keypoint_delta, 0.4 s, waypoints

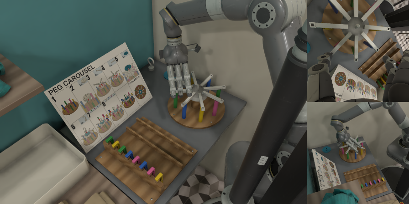R 78 690 800, 9 97 -20, 4 -21 -98, 152, tips 0 -89 176, 30 124 157, 0 87 179, -30 125 157. Base. Camera 847, -3 71 70, 100 4 0

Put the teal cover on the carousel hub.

R501498511530488472461513538t500515499i500501500m500481499r500499500 B500500500
